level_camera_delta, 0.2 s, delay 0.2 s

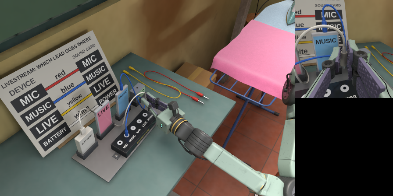R 8 682 672, -65 2 76, 76 2 65, 10. Base. Camera 810, 1 71 71, 100 -1 0

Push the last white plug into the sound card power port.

R499547503503498500490 B500500500
